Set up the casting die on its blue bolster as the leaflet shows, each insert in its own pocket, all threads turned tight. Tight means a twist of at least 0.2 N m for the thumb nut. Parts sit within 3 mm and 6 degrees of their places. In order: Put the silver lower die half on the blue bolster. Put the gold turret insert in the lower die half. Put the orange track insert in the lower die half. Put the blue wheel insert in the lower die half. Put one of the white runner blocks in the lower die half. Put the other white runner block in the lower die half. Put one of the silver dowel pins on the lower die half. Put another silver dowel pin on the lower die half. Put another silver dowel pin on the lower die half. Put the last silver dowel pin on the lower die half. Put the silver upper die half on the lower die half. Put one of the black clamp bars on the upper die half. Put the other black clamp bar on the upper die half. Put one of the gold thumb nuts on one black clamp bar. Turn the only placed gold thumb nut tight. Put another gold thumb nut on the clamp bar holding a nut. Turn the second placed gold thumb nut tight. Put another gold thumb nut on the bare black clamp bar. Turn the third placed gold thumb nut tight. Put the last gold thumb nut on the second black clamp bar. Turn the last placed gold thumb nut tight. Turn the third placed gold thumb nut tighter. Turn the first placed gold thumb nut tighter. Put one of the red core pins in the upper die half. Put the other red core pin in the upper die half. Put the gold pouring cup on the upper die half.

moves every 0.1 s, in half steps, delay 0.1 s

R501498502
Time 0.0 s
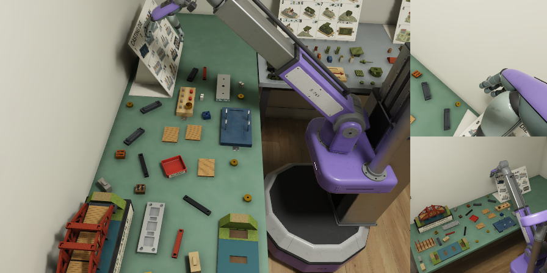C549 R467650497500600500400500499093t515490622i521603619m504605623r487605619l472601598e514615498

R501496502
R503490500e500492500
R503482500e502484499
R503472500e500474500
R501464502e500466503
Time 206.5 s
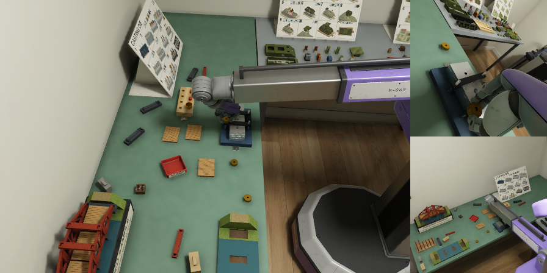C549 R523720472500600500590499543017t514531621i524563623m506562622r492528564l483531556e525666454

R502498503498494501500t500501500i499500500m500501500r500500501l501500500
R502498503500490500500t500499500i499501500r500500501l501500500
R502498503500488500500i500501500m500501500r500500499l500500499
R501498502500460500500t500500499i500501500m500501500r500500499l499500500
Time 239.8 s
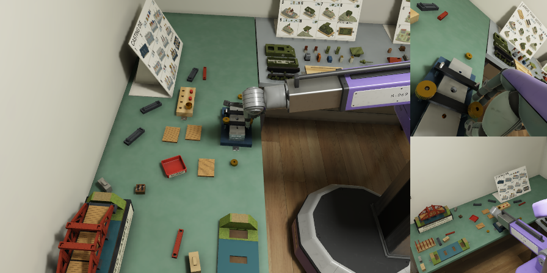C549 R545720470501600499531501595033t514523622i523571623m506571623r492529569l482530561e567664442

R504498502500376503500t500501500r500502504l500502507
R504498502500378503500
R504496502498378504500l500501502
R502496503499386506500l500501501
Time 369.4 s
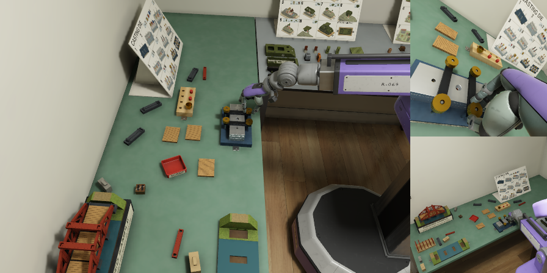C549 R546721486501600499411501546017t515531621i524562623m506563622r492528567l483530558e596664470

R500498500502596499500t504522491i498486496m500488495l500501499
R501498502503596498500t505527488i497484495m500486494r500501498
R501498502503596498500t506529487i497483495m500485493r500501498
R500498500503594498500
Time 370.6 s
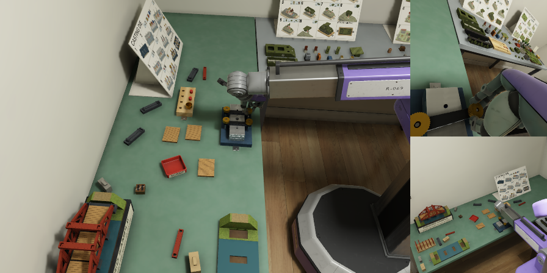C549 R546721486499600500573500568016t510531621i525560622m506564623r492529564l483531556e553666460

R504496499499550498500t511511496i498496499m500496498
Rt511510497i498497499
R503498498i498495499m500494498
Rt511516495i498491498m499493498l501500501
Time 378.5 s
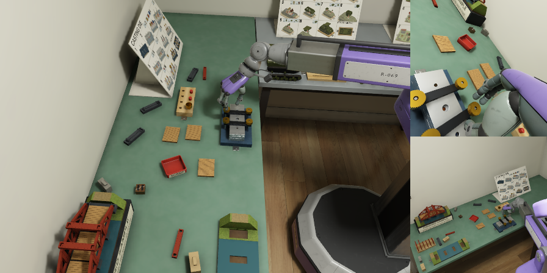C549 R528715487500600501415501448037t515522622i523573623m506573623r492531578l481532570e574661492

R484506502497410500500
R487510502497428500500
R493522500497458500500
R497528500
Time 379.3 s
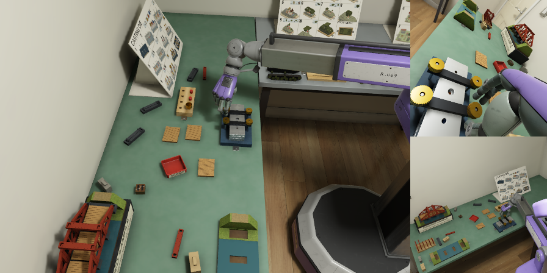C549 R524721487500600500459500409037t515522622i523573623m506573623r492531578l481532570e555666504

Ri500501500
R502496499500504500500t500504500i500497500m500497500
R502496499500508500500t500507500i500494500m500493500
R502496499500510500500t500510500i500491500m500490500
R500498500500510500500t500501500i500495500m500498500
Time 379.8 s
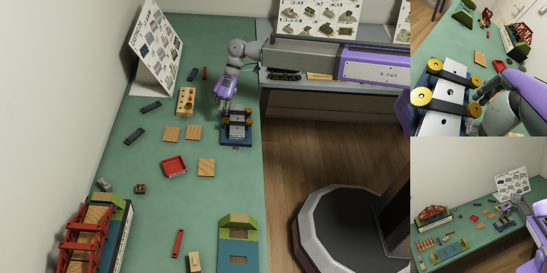C549 R524720487500600500456500410028t515526622i523569623m506569623r492531578l481532570e555666503

R500498500500510500500t501509497i500496499m500496498r500500498l501500499
R502498499500516500500t502521492i499492498m500492496r500499496l502500497
R503498500500542500500t503530486i498487496m499486494l502499496
R503498500500572500500t504530486i498487496r500499496l502499496
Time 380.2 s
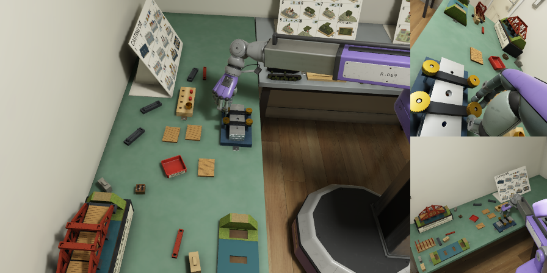C549 R524721487500600500447500415018t515531621i523564622m506563621r492531576l482532568e557666503

R503498500501590502500t505531484i498485495m500488495r500499496l502499496
R502496499501594502500t507530485i498484495m500489495r500499496l501499496
R500496497501596502500t508532485i497482495m500487495r500499496l501499496
R499498498501596502500m499486494r500499496l501499496
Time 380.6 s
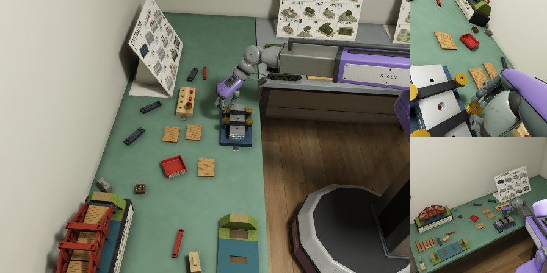C549 R524721487501600500409500458015t511533620i524564622m506562621r492530572l483530563e569666494

R499498498501596502500t510532484i497484495r500499496l501500497
R502498499501596502500t510529486i498485495m500488495r500499496
R502498499501596502500t511526488i498487496m500491496r500499496l500501499
R500498497503596500500t511524490i498488497m500492497r500500496l500501499
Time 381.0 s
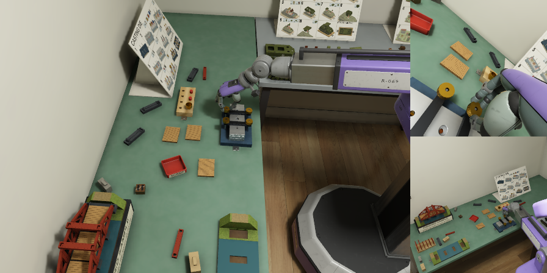C549 R525721487500600499402501521015t511533621i524563622m506562621r492528568l484530559e575665480

R499498498503596500500t510522491i497489497l500501499
R499498498503596500500t510521491m500492497r500500497l500501499
R499498498502596499500t510520492i498490497m500493497r500500497
R497498500502598499500t511519492
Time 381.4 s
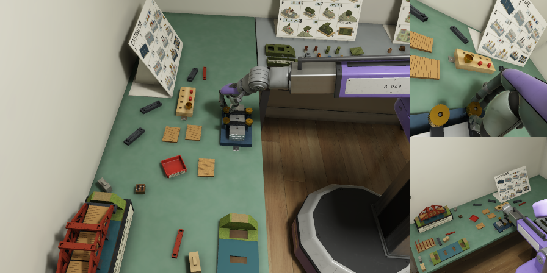C549 R525721487500600499434501575015t512532621i523564623m506562621r492528565l483531557e571665466

R497498500502596499500t511519493
R497498500503596500500t512521492m500492497
R497498500502596499500t512523490i498489497m500491496
R497498500502598499500t513525489
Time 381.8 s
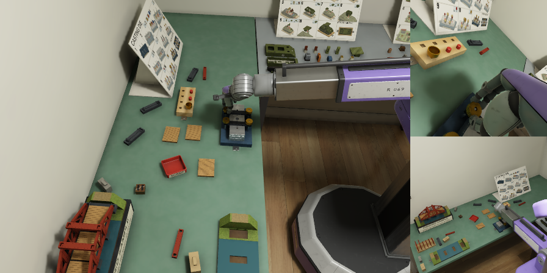C549 R525721487499600500492500600016t511532621i524563622m506562622r492528564l483531557e558665457

R497498502499596498500m499490496
R497498502499598498500t515525489i497488496
R498498504500596497500
R498496504500594497500t518523490i497487496m500493497
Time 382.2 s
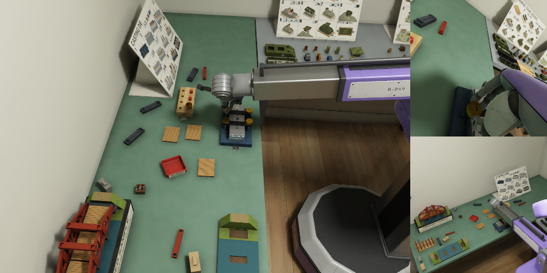C549 R525721487499600499546501589014t509533620i524563622m505561621r492528564l483531557e540666458

R499496506499584498500
R498496507500570500500t508520492i499490498
R497496510500544500500t508518493m500496498
Rt509519493i498488498m500495499
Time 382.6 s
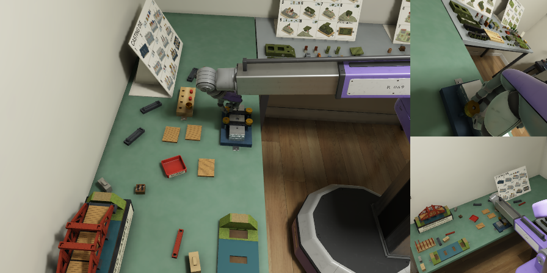C549 R525721486500600500588500547009t506537620i524564623m505557620r492528564l483531557e528666465

R497496510t511516494
Rt511515495
Rt511511497i499491498m501497499l501500500
R498498507500498500500t511510498i499493499m501498500r499500500l500500501
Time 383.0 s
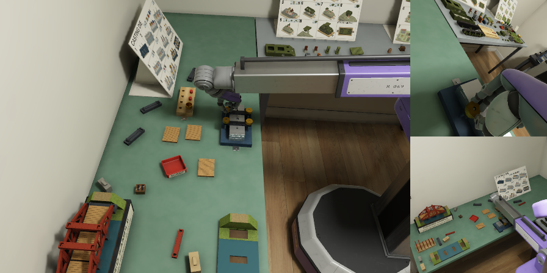C549 R525720486500600500590500544008t505537620i524563623m505557621r492528564l483531557e526666467

R496498508500496500500t510502500i499499500m501504501r499501505l500500502
R496498508500492500500t509492502i500508501m501511502r499503508l500499509
R497498510501490502500t508489502i500507500m501513502r500502510l500501512
R498498507500472500500t510490501i500507500m500511501
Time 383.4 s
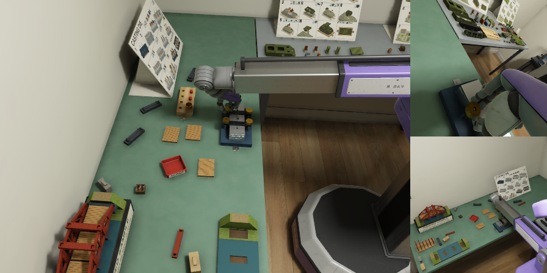C549 R525720487500600500588500547020t509531622i524566623m506564622r491530570l483530562e526666467

R500500500500440500500t507493500i500503499m500505500r500501503
R502498499500412500500t504497500i500501500m500501500r500501503
R502498499501400502500t500501500m500499500l500501502
R503496500501398502500l500501502
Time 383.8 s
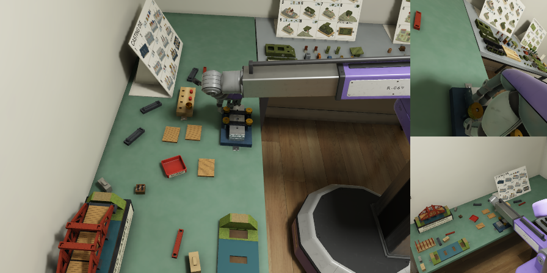C549 R524721487500600499561500579033t517523622i524571623m506571623r492532577l482532569e533666461

R504498499501398502500
R503496500501400502500l500500501
R503498500501398502500
R502496503501420502500
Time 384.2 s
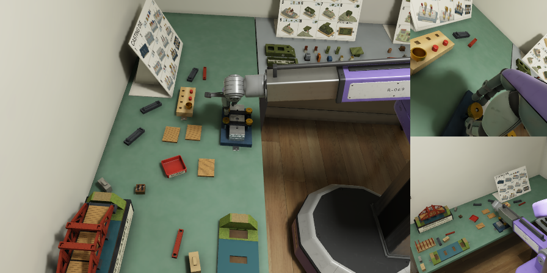C549 R524720487501600500498500600031t515525622i524571623m506571623r492532578l482532570e550666456

R504498502500454503500
hold
hold
R501498502
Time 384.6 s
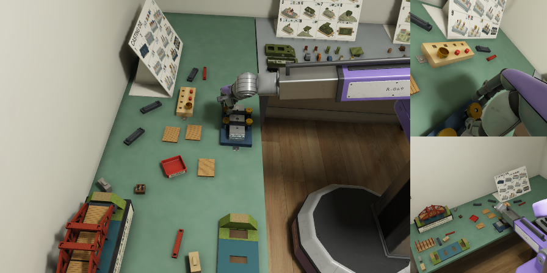C549 R524720487500600500469500595031t515525622i524571623m506571623r492532578l482532570e561665459

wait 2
Rt500503500i500494500m500496500
Rt500507500i500493500m500493500
Rt500510500i500492499m500490500
Rt499500500i500493499m500495500
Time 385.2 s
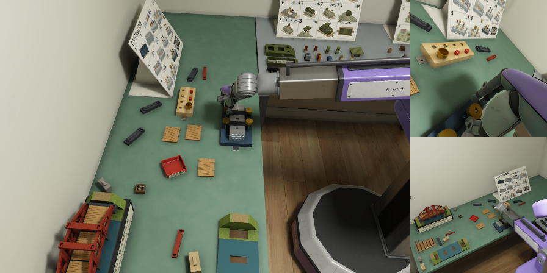C549 R524720487500600500469500595025t515527622i524566623m506567623r492532578l482532570e561665459

Rt500502499i500499500m500499500
Rt501515495i499494499m500494497r500499498l501500499
Rt503530488i497488497m499487494r500499496l501499496
Rt505538481i497482494m499483491l502499496
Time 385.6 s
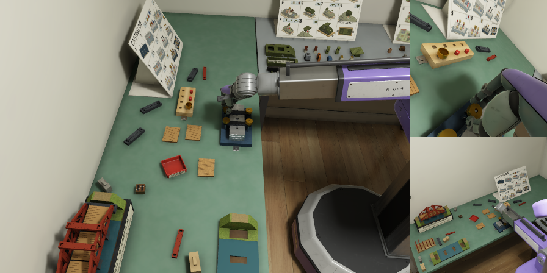C549 R524720487500600500470500595018t515529622i524561623m506563623r492531578l482532570e561665459

Rt504536481r500499496l502499496
Rt504536481i497482493m499482491r500499496l502499496
R502498503500518500500t504536482i496483494m499482492r500499496l501499496
R502498503500548500500t504534483m499483492r500499496l501499496
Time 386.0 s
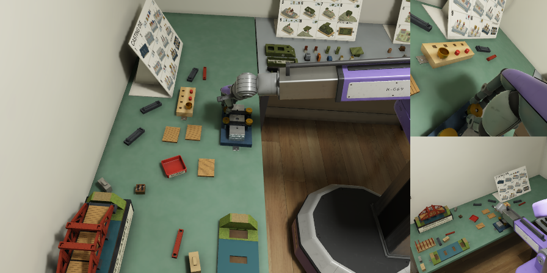C549 R524721487500600500470500595015t516531622i524560622m506562622r492530573l484531564e561665459

R502498503502572499500t504533484i497484495r500499496l500500496
R504498505502584499500t505532485i498485495m498483492r500499496
R504498505499586498500t508530486i499487496r500499496l500500498
R505498504499586498500t512528488i499489497m499483493r500499496l500500498
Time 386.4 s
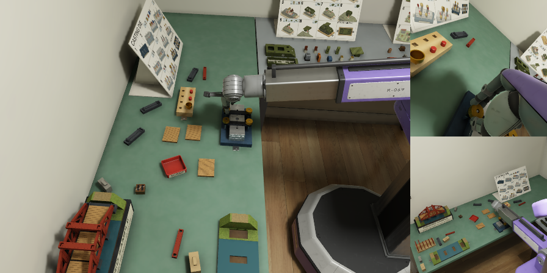C549 R523721487499600500516500599014t508531621i523558622m506563623r492529569l484530559e550666456

R506498505499586498500t515525489i498491497m500485493r500500496
R507498502500588497500t517521492i498495498m500488495r500500496l500501499
R507498502499588498500t518516495i498499500m499490496l500501499
R508498501499588498500t516512497i498501500m500492497r500500497
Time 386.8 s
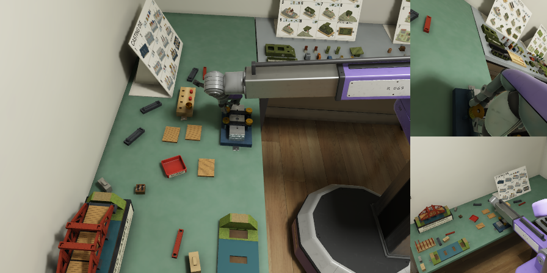C549 R523721488499600500567500574013t505531621i525556621m506564623r492529565l483531557e535666460

R508498501499570498500t514509498i498502500m500493497
R506498498499540498500t505508498i499502500m500494498r499501499l501500502
Rt504513496i499498499m499490496
R503498500t505521493i499493498m499487495r499501500l501500503
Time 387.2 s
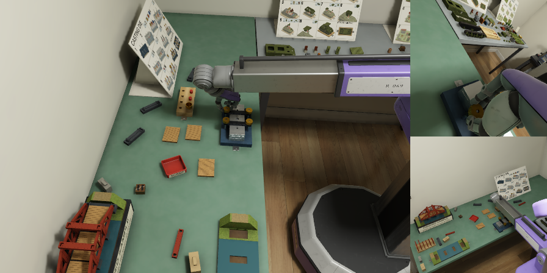C549 R524721488500600500590500544018t515529622i523560622m506564623r492529564l483531557e526666468

Rt506530487i498487496m499482492
R503498500500500500500t505527489i498488497m499485494r500500499l500500501
R502498499500496500500t502509497i499497499m500495498r500500499l500500499
R503498498500492500500t500499500i500502500m500501500
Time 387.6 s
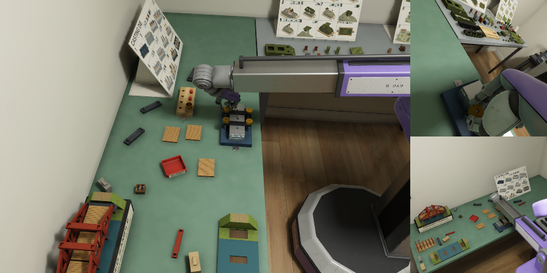C549 R524721488500600500590500544016t515530622i524559622m506563623r492529565l483531558e526666468

R503498498500490500500t500499500m500502500
R503498498500486500500t500499500i500503500
R502498499500458500500t500499500i500503500m500502500
R499498498500424500500t500497500i500505500m500503500
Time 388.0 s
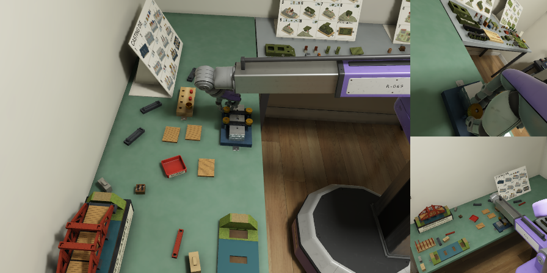C549 R524721488500600500585500552021t515527622i524562623m506565623r492529565l483531557e527666467

R500498500501404502500t500496500i500506500m500505500r500500503l500500502
R502498499501398502500t500497500i500505500r500499506l500500508
R503496500501400502500t500499500i500504501r499501510l500499508
R503496500501398502500l500500506
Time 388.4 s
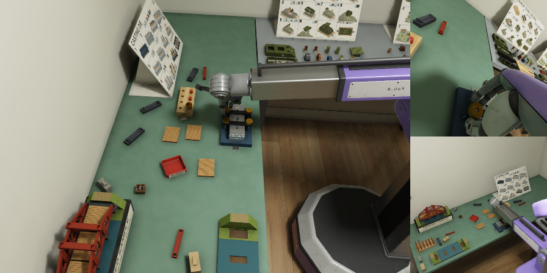C549 R524721487500600500539500592030t515524622i524568623m506570623r492529569l482531561e539666458

R502496503501398502500i500501500
R502496503501404502500r500501503l500501502
R502496503501436502500r500501503l500502506
Ri500501500
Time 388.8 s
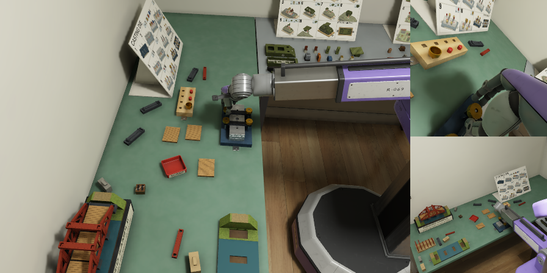C549 R524721488501600500482500598031t515524622i524570623m506571623r491530575l482531565e557665458

hold
hold
Rt500503500i500498500m500497500
Rt500506500i500494500m500494500
hold
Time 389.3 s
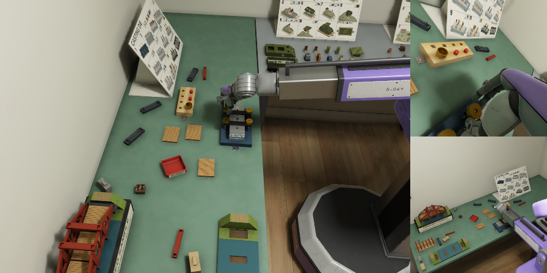C549 R524720488500600500470500595030t515525622i524570623m506570623r491531579l482532570e560665458

Rt500501500i500494500m500494500
Rt500500499i500494499m500494499
Rt501507498i499497500m500498499r500500499
Rt502519494i499493498m500494497r500499496l501500498
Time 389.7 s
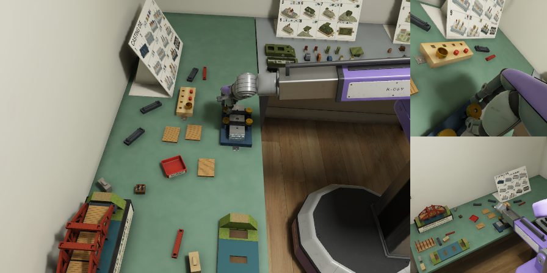C549 R524720488500600500470500595021t515526622i524562623m506562623r491531579l482532570e560665458

Rt503528489i498489497m500490495l501499496
Rt503529488i498487496m500489495r500499496l502499496
Rt504531486i497486495m499487494r500499496l502499496
R500498503500504500500t505534484i497484495m499486493r500499496l501500496
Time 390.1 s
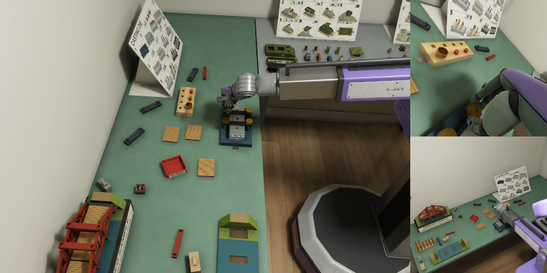C549 R524721487500600500470500595017t514530622i524562623m506561622r491530575l483531566e561665458

R500498503498530501500t505535482i497483494m499485492r500499496l501499496
R500500503498562501500r500499496l501499496
R500500503498580501500r500499496l501500496
R501500504500584500500t510534483r500499496l500500497
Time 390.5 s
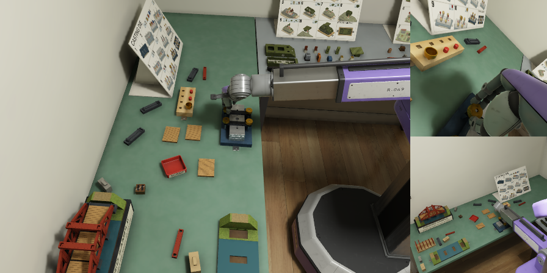C549 R524721487499600500496500600015t509530621i523560622m506562622r492529571l484530561e556666457

R502498503500586500500t514533484i498486495r500499496
R504498502499586498500t517533484m499482491r500500496l500500498
R504498502499586498500t519532484i498488496r500500496
R505498504499588498500
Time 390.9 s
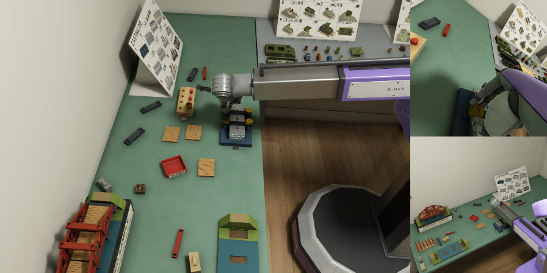C549 R524721488499600500550501587014t508532621i524558622m504563622r492528567l483530557e541666458

R507498502499588498500
R507498502499582498500t518533484r500500497
R507498500499556498500
Rt522532484i497491497m502480491
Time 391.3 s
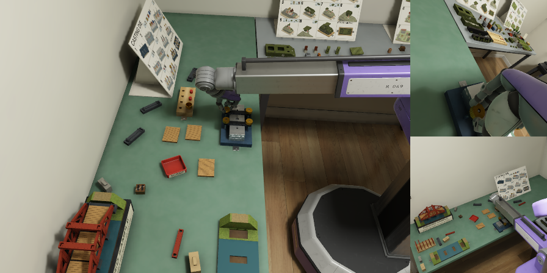C549 R524721488499600501587501549012t504532620i524555621m504564622r492528565l483531556e528666466

R506496498
Rt524531484i497493497m500480490r500501498
Rt525530485m496482491
Rt513516495i498495498m498491496r500500499
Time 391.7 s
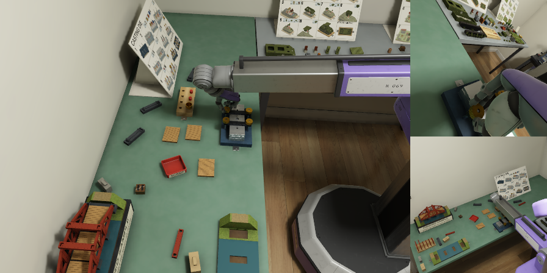C549 R524721488500600500590500544015t506532621i524559622m509563623r492528564l483531556e526666468

Rt497501499i500495499m501501500r500499500l500500501
Rt496500499i500496499m503502501l501500500
Ri500497499l501500500
Rt500500499i500498499m501502500l500500499
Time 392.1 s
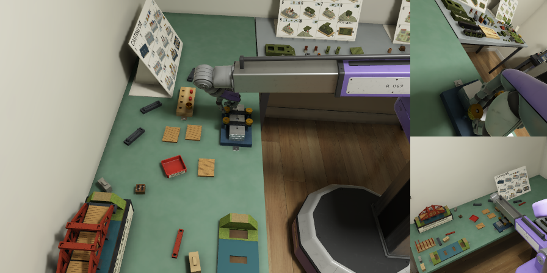C549 R524721488499600500590500543017t504530620i525559622m509565623r492528565l483531556e526666468

Rt501500500m500502500l499500500
Rt502496500i500503500m500505500r500501501l500500501
Rt507491501i501512501m499508500r499501505l500499505
Rt511490501i499517501m498507500r500501506l500500507
Rt508495501i499512501m498503500r499502509l500500508
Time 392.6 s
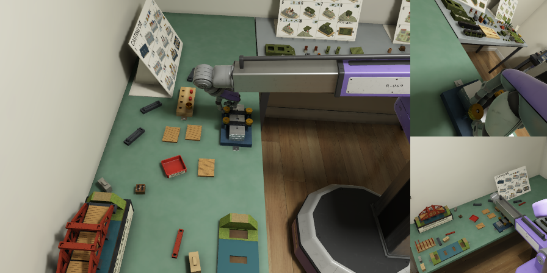C549 R524721488499600500590501543025t506526620i525563622m509570623r492528566l483530557e526666468

Rt505500501i498504500m498500500l499502509
Ri499499500r500502505
R503490500500498500500r500501503l500501505
R502474499500496500500r500501502l500501502
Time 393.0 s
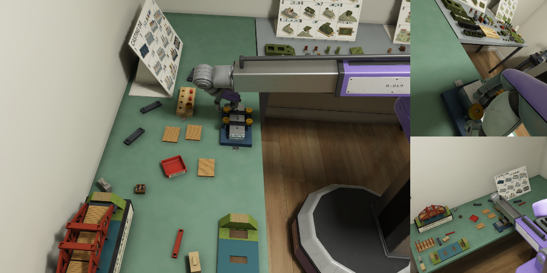C549 R524721488499600500590501543037t514521622i524574623m507573623r491530576l482531567e526666468

R502466496500478500500l500501502
R502474493500452500500l500501502
R503484490500424500500
R502490489500406500500
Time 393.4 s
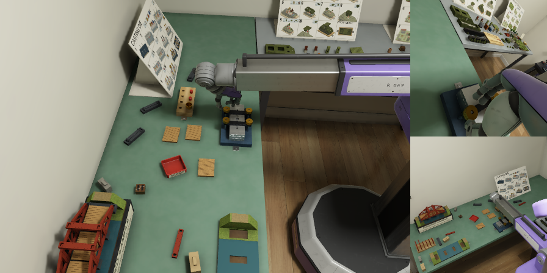C549 R524716487499600500583501556036t514522622i524573623m507573623r491531578l482532569e528662465

R502492486501394502500
R501494484501390502500
R501496484501388502500
R501496484501388502500
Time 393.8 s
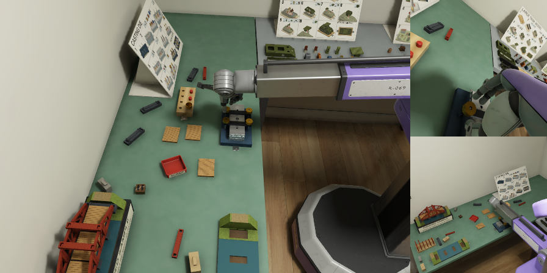C549 R524715485500600499529501596036t514522622i524573623m507573623r491531578l482532570e544661455

R502496486501388502500
R502498486500386503500
R501498484500386503500
R502498486500386503500
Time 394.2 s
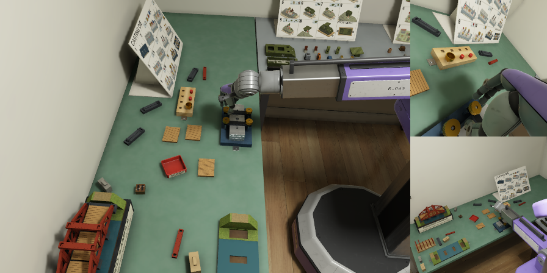C549 R524715482501600500464501593036t514522622i524573623m507573623r491531578l482532570e564660455

R502498486500386503500
R500498487498386504500
R499498488498388504500
R499498488498390504500
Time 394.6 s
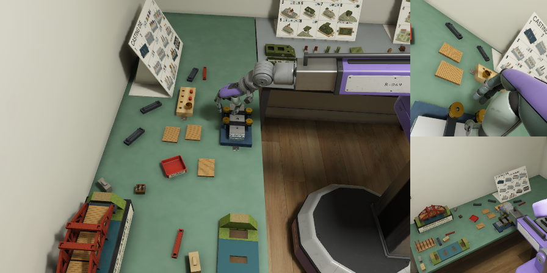C549 R524715478502600501405501533036t514522622i524573623m507573623r491531578l482532570e575660467

R499498488497388502500
R498498487497386502500
R498498487496386501500
R499500486497390500500
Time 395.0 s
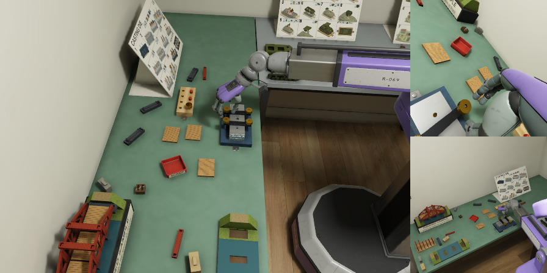C549 R523715475500600501409501459036t514522622i524573623m507573623r491531578l482532570e571660481

R500504487497400500500
R500508490497414500500
R500516493497440500500
R500526497497470500500
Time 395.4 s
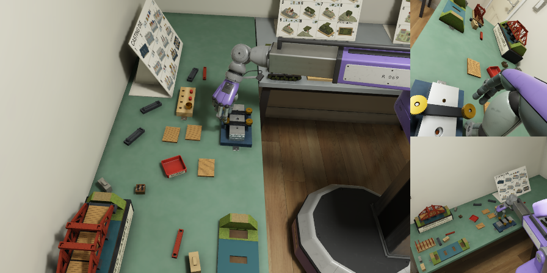C549 R523716473499600501449501414036t514522622i524573623m507573623r491531578l482532570e556662490

R502526499499490498500
R503516500
hold
hold
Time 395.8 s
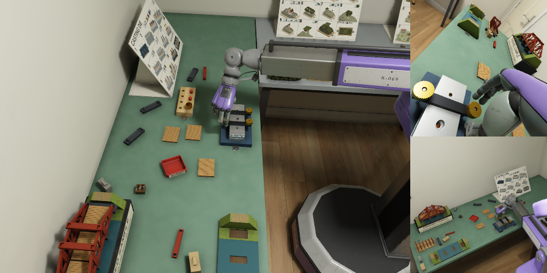C549 R523721472499600500467500406036t514522622i524573623m507573623r491531578l482532570e552666491

hold
R500496500500504500500t501503500i500499500m500496500
R500496500499508498500t501507500i500495500m500493500
R503496500497510500500t500510500i500492500m500490500
R503498500498510501500t500506500i500490500m500495500
